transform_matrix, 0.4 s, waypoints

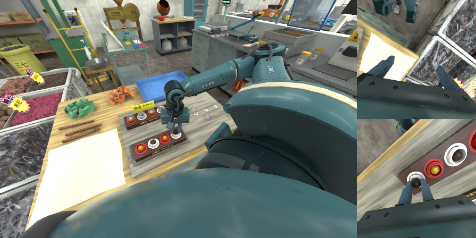R 321 -295 73, -1 0 -100, 67 75 -1, 23. L 337 246 245, 0 0 -100, 0 100 0, 110. Base. Head -47 47. Camera 83 -58 510, 46 -50 -73, -73 -68 0
right matrix: -0.745 0.667 -0.009 0.321 0.667 0.745 0.000 -0.295 0.007 -0.006 -1.000 0.073; gripper: 0.023
left matrix: -1.000 -0.001 0.001 0.337 -0.001 1.000 0.000 0.246 -0.001 0.000 -1.000 0.245; gripper: 0.110
base: 0.000 0.000 0.000
head: -0.822 0.821

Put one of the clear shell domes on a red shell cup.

right matrix: -0.745 0.667 -0.006 0.322 0.667 0.745 -0.005 -0.299 0.001 -0.008 -1.000 0.076; gripper: 0.038
left matrix: -1.000 -0.001 0.000 0.337 -0.001 1.000 0.000 0.246 0.000 0.000 -1.000 0.245
